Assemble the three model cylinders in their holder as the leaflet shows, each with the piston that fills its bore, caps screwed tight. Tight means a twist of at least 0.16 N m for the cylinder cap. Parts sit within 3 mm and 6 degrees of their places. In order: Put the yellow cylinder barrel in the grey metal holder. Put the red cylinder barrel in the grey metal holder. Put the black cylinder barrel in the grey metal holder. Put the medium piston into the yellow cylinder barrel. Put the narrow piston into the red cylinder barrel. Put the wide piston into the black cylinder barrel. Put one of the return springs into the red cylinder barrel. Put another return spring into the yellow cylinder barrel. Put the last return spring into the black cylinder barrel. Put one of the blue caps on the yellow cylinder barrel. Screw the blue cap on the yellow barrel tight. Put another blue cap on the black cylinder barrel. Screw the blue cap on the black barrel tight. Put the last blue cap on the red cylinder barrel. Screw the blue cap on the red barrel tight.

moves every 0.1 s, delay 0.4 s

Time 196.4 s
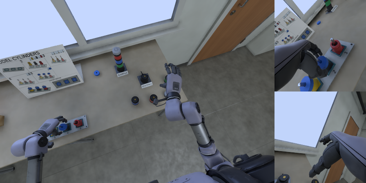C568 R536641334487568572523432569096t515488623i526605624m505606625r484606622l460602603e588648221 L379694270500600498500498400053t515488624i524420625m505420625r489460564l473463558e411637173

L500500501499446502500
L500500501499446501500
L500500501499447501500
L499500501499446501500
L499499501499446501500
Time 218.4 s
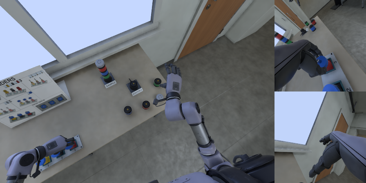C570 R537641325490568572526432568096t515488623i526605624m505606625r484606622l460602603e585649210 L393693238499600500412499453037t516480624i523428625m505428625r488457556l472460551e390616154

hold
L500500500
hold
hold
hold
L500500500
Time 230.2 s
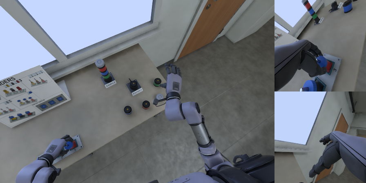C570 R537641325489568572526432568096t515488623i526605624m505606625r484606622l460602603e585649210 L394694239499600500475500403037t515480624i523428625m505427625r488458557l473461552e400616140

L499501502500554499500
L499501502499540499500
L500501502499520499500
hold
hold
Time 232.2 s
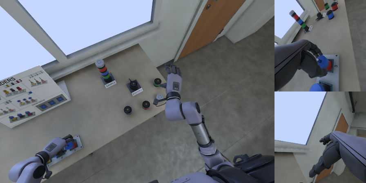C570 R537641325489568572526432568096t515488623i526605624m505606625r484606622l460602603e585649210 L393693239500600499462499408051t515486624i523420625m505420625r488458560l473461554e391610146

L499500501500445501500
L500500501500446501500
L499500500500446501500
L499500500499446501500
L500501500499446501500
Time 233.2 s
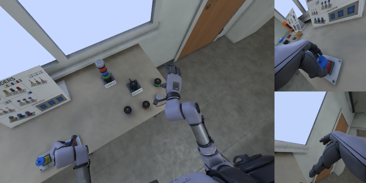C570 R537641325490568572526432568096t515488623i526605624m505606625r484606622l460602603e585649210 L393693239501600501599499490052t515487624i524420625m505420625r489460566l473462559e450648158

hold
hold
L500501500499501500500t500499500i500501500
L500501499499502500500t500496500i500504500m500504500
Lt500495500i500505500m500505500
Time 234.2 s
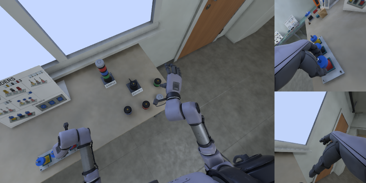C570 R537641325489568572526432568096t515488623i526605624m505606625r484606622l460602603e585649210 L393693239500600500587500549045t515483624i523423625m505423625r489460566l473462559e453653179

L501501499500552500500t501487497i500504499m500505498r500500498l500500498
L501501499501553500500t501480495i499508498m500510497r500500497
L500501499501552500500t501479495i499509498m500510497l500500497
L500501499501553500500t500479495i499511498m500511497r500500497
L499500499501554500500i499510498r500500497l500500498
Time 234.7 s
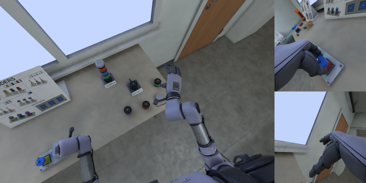C570 R537641325489568572526432568096t515488623i526605624m505606625r484606622l460602603e585649210 L393693239500600499600500504039t515481625i523427625m505425625r489460566l473462559e454652170

L499500499501554500500l500500498
L499501499501552499500r500500497l500500498
L500501500500553499500
L498500500500552499500r500499497l500499498
L498501500500550499500
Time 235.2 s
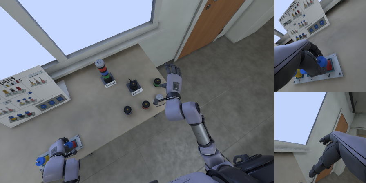C570 R537641325489568572526432568096t515488623i526605624m505606625r484606622l460602603e585649210 L393694239499600499562500422036t516479624i523429625m505427625r489460561l473462556e435639144

L498501500500548499500
L498501500500547499500r500499498l500499498
L498501500500549499500
L498500501500552499500
L499500501500545499500
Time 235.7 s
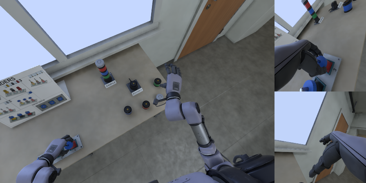C570 R537641325489568572526432568096t515488623i526605624m505606625r484606622l460602603e585649210 L394694238499600499475499403036t516479624i523429625m505427625r488459557l473461553e401616140

L500500501500531499500
L500501501500522499500
L500501501500518499500
L500501502499518499500
L500500501500496500500
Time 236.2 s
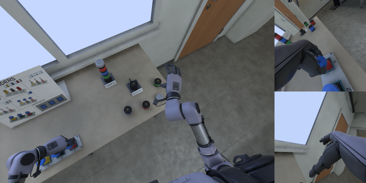C570 R537641325490568572526432568096t515488623i526605624m505606625r484606622l460602603e585649210 L393694238499600501413499451036t516479624i523429625m505427625r488458556l472460551e391617155

hold
Lt499478495r500499500l500499500
hold
hold
L501501500
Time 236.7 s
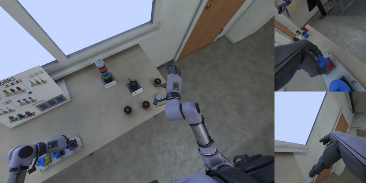C569 R537641325489568572526432568096t515488623i526605624m505606625r484606622l460602603e585649210 L393694238499600501407500465036t515479624i523429625m505427625r488458556l472460551e393623160

L501501501500502500500t502475493i499510498m500512497
L501502502499506499500t502474493
L501503502499510499500
L501502502499511500500
L501502502500511500500
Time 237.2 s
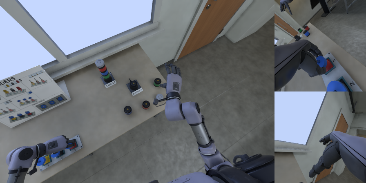C570 R537641325489568572526432568096t515488623i526605624m505606625r484606622l460602603e585649210 L393694238500600501407500463036t514479624i523429625m505427625r488457556l472460551e393621159

L501502502500511500500
L501502502500510500500
L501502502
hold
hold
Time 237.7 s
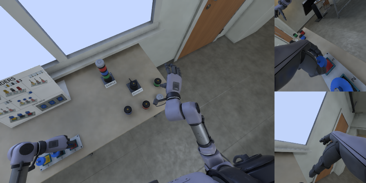C570 R537641325489568572526432568096t515488623i526605624m505606625r484606622l460602603e585649210 L393694238500600500402500480036t514479624i523429625m505427625r488457556l472460551e395626163

L501501502t500485497i500506499m500507498
L501500502500498500500t500499500i500501500m500501500
L501500502500495500500t500501500i500499500m500499500
L501500501500489500500
L500500501500473500500t500499500i500498500m500499500
L500500500500457500500t500499500m500498500
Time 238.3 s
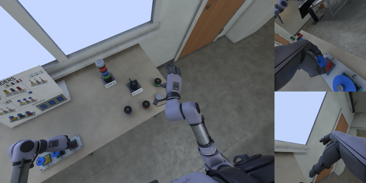C569 R536640327488568572524432569096t515488623i526605624m505606625r484606622l460602603e586647214 L393692238500600500401500484037t515479624i523429625m505427625r488457556l472460551e398627165

L500500499500448500500t500503500i500496500m500495500
L500500499500447500500t501506500i501493500m500494500r500502504l500502503
L501500500501448500500i501492500r500501505l501503505
L502499501502451500500t500503500i500496500r500501505l501502506
L503499501502450500500r500501506l500501505
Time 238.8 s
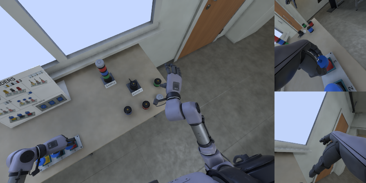C570 R537641325489568572526432568096t515488623i526605624m505606625r484606622l460602603e585649210 L393694239499600499417499444042t514483625i523426625m505425625r488457556l472460551e392620157

L502499501501450501500t500499500i500501500
L501500501501448501500r500501504l500500502
L500500501501447501500
L500500501500446501500
L499500501500445501500r500500501
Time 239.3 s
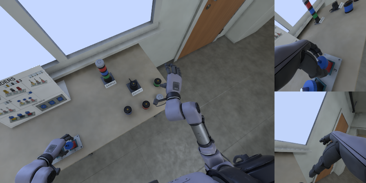C570 R537641325489568572526432568096t515488623i526605624m505606625r484606622l460602603e585649210 L393693239501600499493499400054t515488624i524419625m505420625r489459563l473462558e399615141

L500501501499445501500
L499501500499447501500
L499500500499447501500
L500500500499446501500
L500500501499446500500
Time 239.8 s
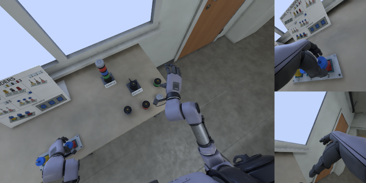C570 R537641325490568572526432568096t515488623i526605624m505606625r484606622l460602603e585649210 L393693239501600501577500437052t515487625i524419625m505420625r489460566l473462559e435639144

L500500501498446500500
L499499500498461501500
L500499500498482501500
hold
hold
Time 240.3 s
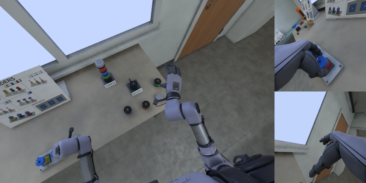C570 R537641325490568572526432568096t515488623i526605624m505606625r484606622l460602603e585649210 L393694239501600502597499526052t515487625i524419625m505420625r489460566l473462559e454652169

Li500501500m500501500
L500500500500501499500t500496500i500504500m500504500
L500500499500502499500t500495500i500505500m500505500
L500500499500503500500t500495500i500505500m500505500
L500500500500506500500t500496500i500504500m500505500
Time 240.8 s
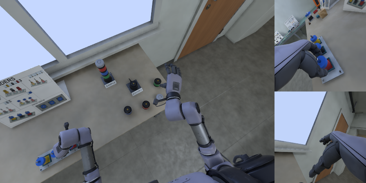C570 R537641325489568572526432568096t515488623i526605624m505606625r484606622l460602603e585649210 L393693239499600500587501549052t515487625i524419625m505420625r489460566l473462559e453653180

L500500500500511500500t500496500i500505500m500505500
L500501500500527500500t500496500m500500499
L500501500500542500500t500496499i500501500m500502499
L501501500501551500500t501488497i500504499m500505498r500500498l500500498
L500501500501553500500t501480495i499508498m500510497r500500497
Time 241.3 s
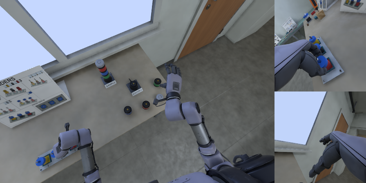C570 R537641325489568572526432568096t515488623i526605624m505606625r484606622l460602603e585649210 L393693239500600500590500543041t515482625i523425625m505425625r489460566l473462559e453653178

L500501500501553500500t501479495i499510498m500510497l500500497
L500501500501553500500t501479495i499510498m500511497r500500497
L500501500501553500500m500510498r500500497l500500498
L500500500501553499500l500500498
L500500500501553499500r500500497l500500498
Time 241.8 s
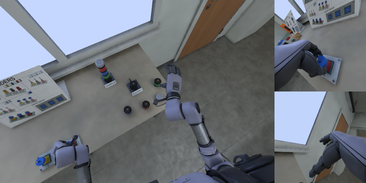C570 R537641325489568572526432568096t515488623i526605624m505606625r484606622l460602603e585649210 L393694239500600499594500467038t515480624i523427625m505427624r489460564l473462557e450648159

L500501500501553499500
L500501500500552499500r500499497l500499498
L499501500500550499500
L499501500500549499500
L499501500500548499500r500499498l500499498
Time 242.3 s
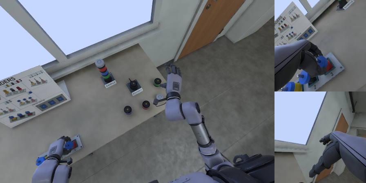C569 R536640327488568572524432569096t515488623i526605624m505606625r484606622l460602603e586647214 L394693238499600499530500405037t515480624i523428625m505427625r489460560l473462554e423629139

L499501501500549499500
L499500501500551499500
L500501501500553499500
L500501501499553499500
L500500501499538499500
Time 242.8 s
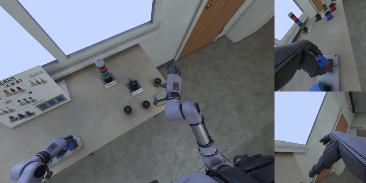C570 R537641325490568572526432568096t515488623i526605624m505606625r484606622l460602603e585649210 L393694238499600500444499417037t516480624i523428625m505428625r488458557l472461552e393612146

L500500502499518499500
hold
hold
hold
L500500501500499500500t499483497i500508499m500508498r500499500l500499500
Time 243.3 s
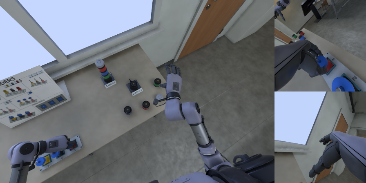C570 R537641325490568572526432568096t515488623i526605624m505606625r484606622l460602603e585649210 L393694239500600501402500483037t516480624i523427625m505428625r488458556l472461551e395626163

L500500501500498500500t500494499i500503499m500503499
L501499501500495500500t500501500i500499500m500499500r500501500l500501500
L501499501500489500500r500501500l500501500
L500500500500473500500i500499500m500499500
L500500500500457500500t501500500i500499500m500499500
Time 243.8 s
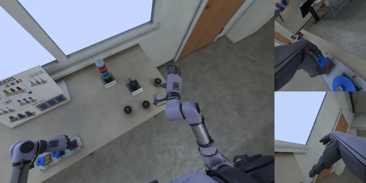C570 R537641325489568572526432568096t515488623i526605624m505606625r484606622l460602603e585649210 L393694238500600500401500483038t516480624i523427625m505427625r488457556l472460551e396628165

L500500499500449500500t500502500i500497500m500497500
L500500500500447500500t500505500i501494500m500494500r500501502l500500502
L501500500501448500500r500501505l500501504
L502499501502451500500t499503500r500501505l500501506
L503499501502451500500r500501506l500502505
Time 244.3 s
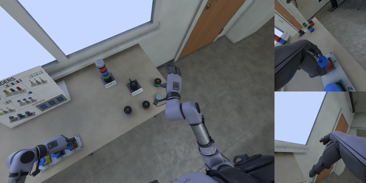C570 R537641325489568572526432568096t515488623i526605624m505606625r484606622l460602603e585649210 L393694239499600499419499442042t516483624i523425625m505426625r488458556l472461551e392619156

L501500501501451500500r500501505l500501504
L501501501501449501500r500500504l500500503
L500500501500448502500r500500503
L500500501500446501500l500500501
L499500501500446501500
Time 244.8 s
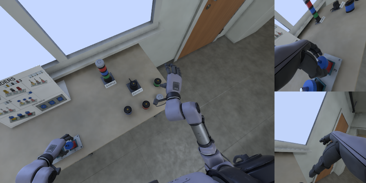C570 R537641325489568572526432568096t515488623i526605624m505606625r484606622l460602603e585649210 L393694239501600499496499400052t515487624i524420625m505420625r489460562l473462557e400616141

L499501500499445501500
L500501500499447501500
L500500500499446501500
L500500501499446501500
L500500501499447500500
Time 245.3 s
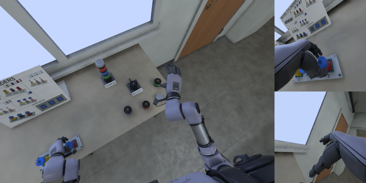C570 R537641325490568572526432568096t515488623i526605624m505606625r484606622l460602603e585649210 L393694239501600501577500437052t515487624i524420625m505420625r489460566l473463559e435639144

L500500500499448500500
L500499500498461500500
L500499500498481500500
hold
L500501499499499500500
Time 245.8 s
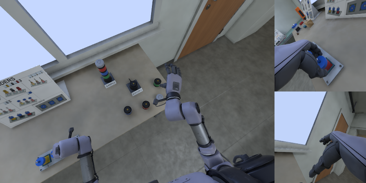C570 R537641325490568572526432568096t515488623i526605624m505606625r484606622l460602603e585649210 L393694239501600502597499525052t515487624i524420625m505420625r489460566l473463559e454652169

hold
Lt500499500i500501500
L500500500500501500500t500495500i500504500m500504500
Li500505500m500505500
L500500500500502500500t500495500
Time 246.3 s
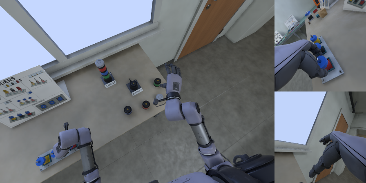C570 R537641325489568572526432568096t515488623i526605624m505606625r484606622l460602603e585649210 L393694239500600500587500549052t515487624i524420625m505420625r489460566l473463559e453653179

L500500500500502500500t500496500i500504500m500505500
L500500500500504500500t500496500i500504500m500505500
L500500500500508500500t500496500i500504500m500499500
L501500500500523500500t500501500i500504500
L501501500500541500500t500498499i500500501m500502499
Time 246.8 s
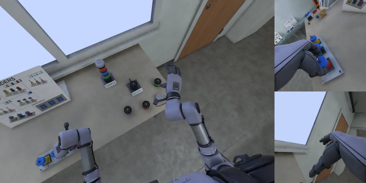C570 R537641325489568572526432568096t515488623i526605624m505606625r484606622l460602603e585649210 L393694239500600500588500548043t515482624i523424625m505424625r489460566l473463559e453653179

L501501499500553500500t500488498i500505499m500508498r500500498l500500498
L500501499501556500500t501478495i499509498m500513497r500500497
L500501499501557500500t501474494i499512497m500513497l500500497
L500501499501556500500r500500497
L500501499501557500500t501474493i499511498m500512497r500500497l500500498
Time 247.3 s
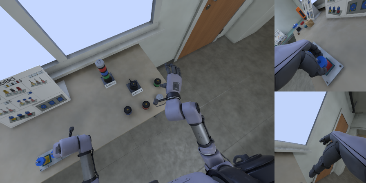C570 R537641325489568572526432568096t515488623i526605624m505606625r484606622l460602603e585649210 L393694239500600499600500508040t516481624i523426626m505425625r489460566l473463559e454652171

L499501499501557500500l500500498
L499501499501556499500r500500497l500500498
L499502499500556499500
L498501500500548499500r500499497l500499498
L498501500501535499500
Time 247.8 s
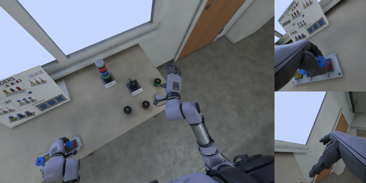C570 R537641325489568572526432568096t515488623i526605624m505606625r484606622l460602603e585649210 L393694239499600499561500420036t516480624i523429625m505428625r489460561l473463556e435639144

L498501500501528499500
L498501501500526499500r500499498l500499498
L498502501500526500500
L498502501500526500500
L499502501500526500500t499474493r500499499l500499499
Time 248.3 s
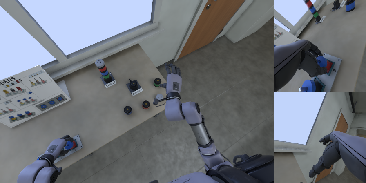C570 R537641325489568572526432568096t515488623i526605624m505606625r484606622l460602603e585649210 L394694239500600500483500401036t516480624i523429625m505428625r488459558l473462553e402617140

L498501501500526499500
L499501501500522499500
L499501502500516499500
L500500500500499500500t496474493
hold
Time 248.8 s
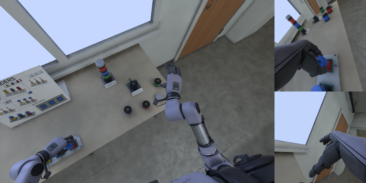C570 R537641325490568572526432568096t515488623i526605624m505606625r484606622l460602603e585649210 L393694238499600500442499419036t518480624i523429625m505428625r488458556l472460551e392612147

hold
hold
hold
L499502502500504500500
L498502503500507500500t497475493
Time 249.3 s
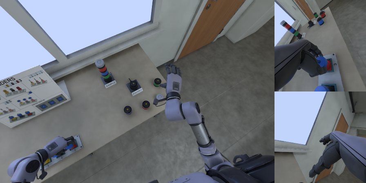C569 R536640327488568572524432569096t515488623i526605624m505606625r484606622l460602603e586647214 L394693238500600500435500424036t517479624i523428625m505427625r488457555l472460551e393611149

L499502503501508499500
L499502502501509500500
L499502502500509500500
L499502502500509500500
Lt495475493m500512496
hold
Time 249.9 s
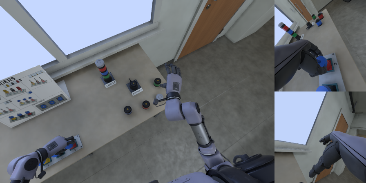C570 R537641325489568572526432568096t515488623i526605624m505606625r484606622l460602603e585649210 L393694239500600500429500430036t517479624i523428625m505428625r488457555l472460551e391614151

hold
Lt496487498i500506499m500506499
L500501502t501500500i500500501m500500501
Lt500501500i500499500m500499500
L500500501500502500500
L500500501500505500500t498500500i500499500m500499500
L500498501500510500500t498500500i500499500m500498500
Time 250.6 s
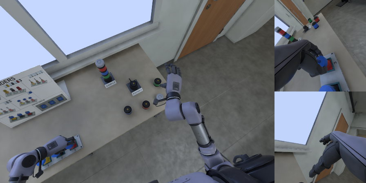C569 R536640327488568572524432569096t515488623i526605624m505606625r484606622l460602603e586647214 L393693238500600500424500436037t518480624i523428625m505428625r488457555l472460551e393615153

L500496501500518500500t498504500i501495500m500495500r500500501
L499494500500525500500t497508500i501492500m500492500r500502505l500501504
L500493500500528500500t496511500i501490500m500490500r500501505
L500492500499526500500t498511500i501489500m500489500r500501505l500501505
L500490500499511500500t499510500i501489500m500489500r500501506l500501505
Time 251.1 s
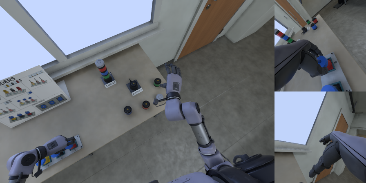C569 R536640327488568572524432569096t515488623i526605624m505606625r484606622l460602603e586647214 L394692238500600500419500441042t519483625i523426626m505426626r488457555l472460551e394616154

L499487500499494500500t500508500i501490500m500490500
L499482498499481500500r500501504l500501503
L499478499500475500500
L500478500501475500500
L500481500501477499500
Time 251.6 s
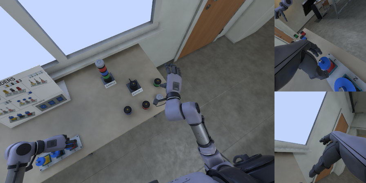C570 R537641325490568572526432568096t515488623i526605624m505606625r484606622l460602603e585649210 L393690239500600501402500478069t515496625i524412626m505412626r489459562l473461556e393623163

L501483500501481498500
L501487500501486499500e463400552
L500494501500492500500e477430553
Le491470530
hold
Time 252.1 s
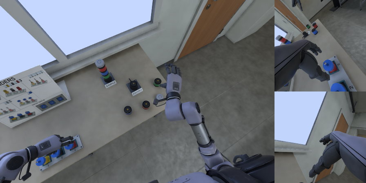C570 R537641325489568572526432568096t515488623i526605624m505606625r484606622l460602603e585649210 L393680239499600500417499444080t515501625i525406626m505406626r489460566l473462559e378595156

hold
hold
hold
R500499500 L500499500e500499500
R500494500e500494500 L500494500e500494500
